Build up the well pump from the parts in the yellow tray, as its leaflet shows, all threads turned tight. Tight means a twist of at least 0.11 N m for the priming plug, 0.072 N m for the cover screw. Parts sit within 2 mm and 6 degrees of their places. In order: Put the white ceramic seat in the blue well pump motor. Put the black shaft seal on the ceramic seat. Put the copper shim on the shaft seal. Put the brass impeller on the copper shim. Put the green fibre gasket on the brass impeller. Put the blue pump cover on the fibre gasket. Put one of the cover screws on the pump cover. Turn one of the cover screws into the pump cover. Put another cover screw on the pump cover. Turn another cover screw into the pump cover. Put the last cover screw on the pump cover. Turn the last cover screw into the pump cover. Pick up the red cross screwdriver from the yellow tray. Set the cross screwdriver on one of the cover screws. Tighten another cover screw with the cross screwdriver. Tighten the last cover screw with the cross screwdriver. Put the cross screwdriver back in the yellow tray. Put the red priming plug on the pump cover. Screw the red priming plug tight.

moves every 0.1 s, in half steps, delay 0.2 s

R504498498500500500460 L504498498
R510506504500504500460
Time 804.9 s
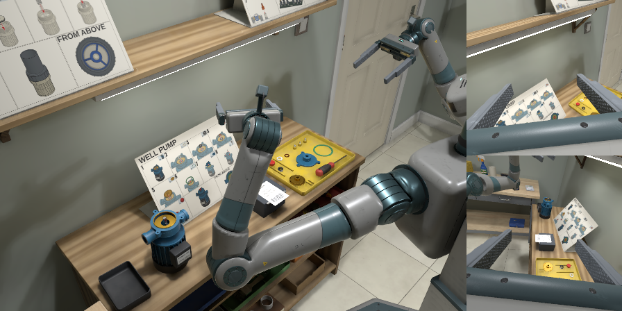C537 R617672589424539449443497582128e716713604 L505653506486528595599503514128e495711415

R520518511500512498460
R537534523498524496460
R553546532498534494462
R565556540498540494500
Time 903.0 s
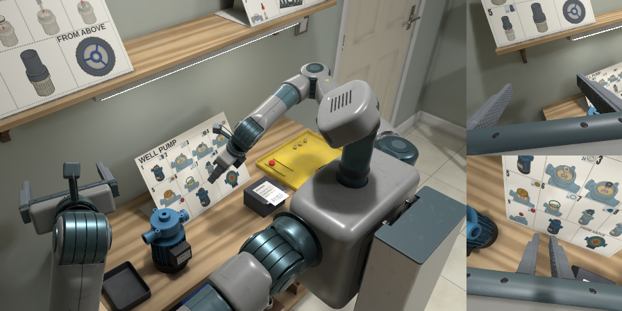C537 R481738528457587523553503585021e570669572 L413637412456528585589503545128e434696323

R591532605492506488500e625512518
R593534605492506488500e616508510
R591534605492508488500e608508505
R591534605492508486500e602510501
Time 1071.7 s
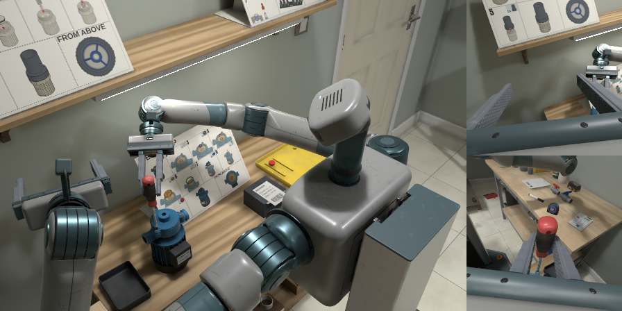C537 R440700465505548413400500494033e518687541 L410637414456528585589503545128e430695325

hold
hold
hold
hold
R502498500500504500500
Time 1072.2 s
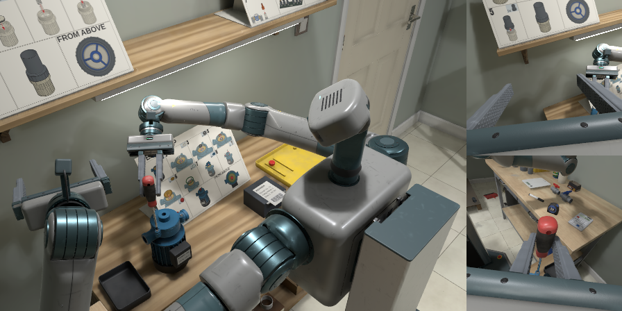C537 R440700465505549413400500494033e518687540 L410637414456528585589503545128e430695325

R500502502500518500500
R502504502500532502500
R502506502500542502500
R502506504500546502500
R500506502502546500500
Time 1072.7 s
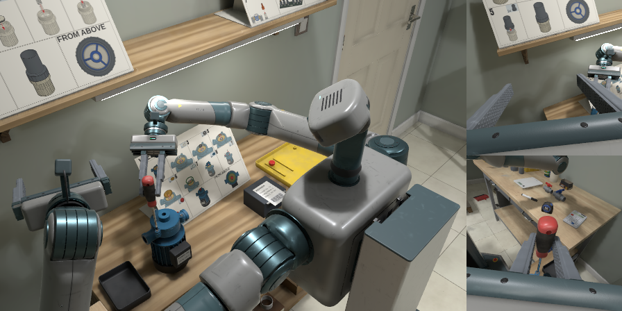C537 R440700465495548413400500505033e521688544 L410637414456528585589503545128e430695325

R498506502502546498500
R498506502502546498500
R500506502502546500500
R502506504502546500500
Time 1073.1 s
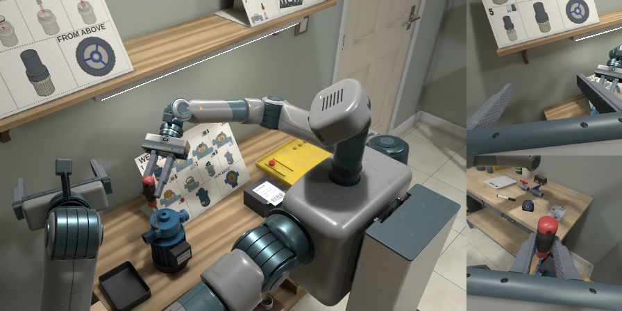C537 R439700465472548417405500532033e532690554 L410637414456528585589503545128e430695325

R502506504502548500500
R500506504502548498500
R500508504502546498500
R502508502504546498500
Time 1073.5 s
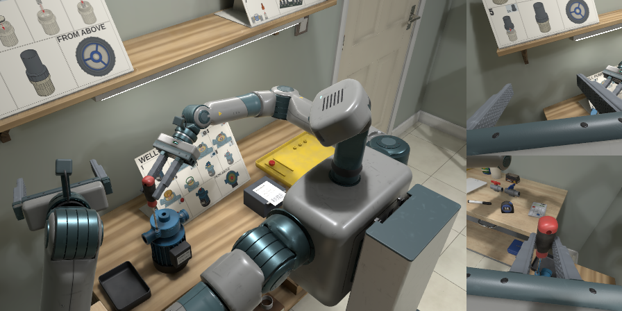C537 R439700465450547428418500557033e541684561 L410637414456528585589503545128e430696325

R504508502504546498500
R504508504502546498500
R504508504502546498500
R500508504500548496500
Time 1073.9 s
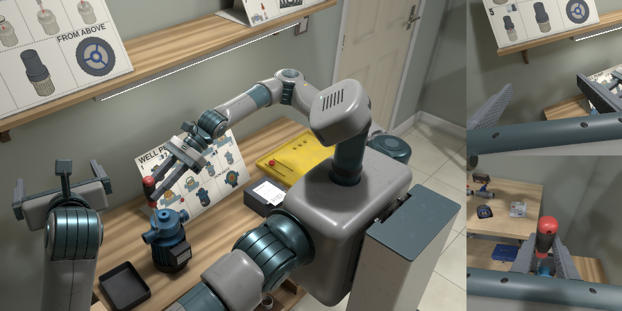C537 R439700465432548444436499577033e544670564 L410637414456528585589503545128e430696325

R498508504500548496500
R498508506498548496500
R500508506498548498500
R500506506498548498500
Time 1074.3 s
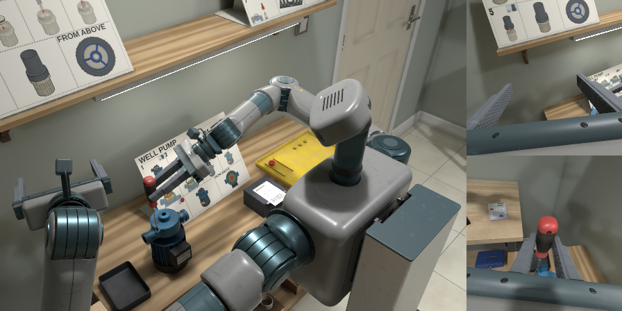C537 R439700466420548464458499591033e540675561 L410637414456528585589503545128e430695325

R502506504498544500500
hold
hold
R500506502498506498500
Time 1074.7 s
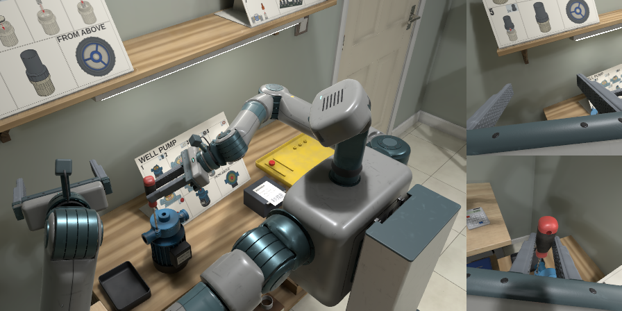C537 R439700466414548485483499598033e531678555 L410637414456528585589503545128e430695325

hold
hold
R500502500500492498500
R504498500500484500500
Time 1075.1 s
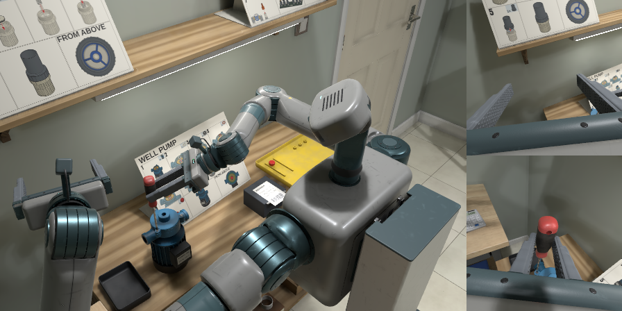C537 R439700467413548488486500599033e529679553 L410637415456528585589503545128e430695325

R504490500500484500500e523488519
R504482500
R504476498
R504476498
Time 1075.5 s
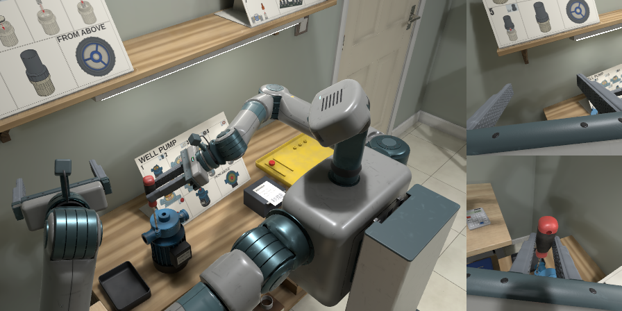C537 R439700467414548482479500598033e532679555 L409637415456528585589503545128e430695325

hold
hold
hold
hold
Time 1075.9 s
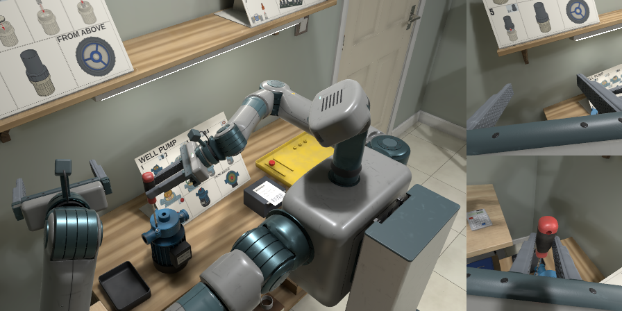C537 R439696466415549481478499598033e532675555 L410637414456528585589503545128e430695325

hold
hold
R508498500500492500500
R514498502500484500500
R522498505500472500500
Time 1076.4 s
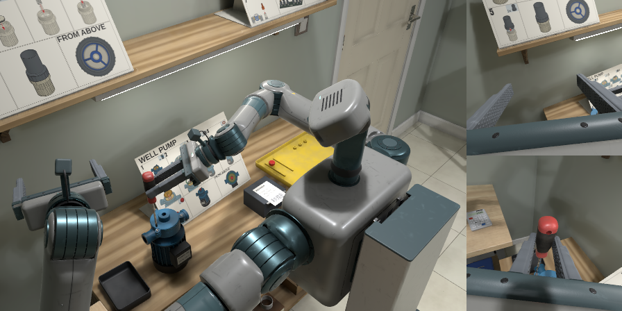C537 R439696467415549481478500598033e532675555 L410637414456528585589503545128e430695325

R528498507500464500500
R530496509500458500500e565482542
R536496507500456502500e569470542
R536496507500456502500e563460534
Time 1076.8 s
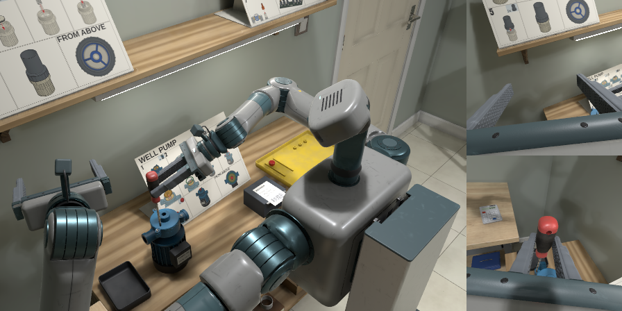C537 R442697467419549468462499593033e538675560 L410637415456528585589503545128e430695325

R534496507500456500500e557458530
R530496511500456500500e547458521
R528494515500456502500e537488517
R527496517500456502500e524526513
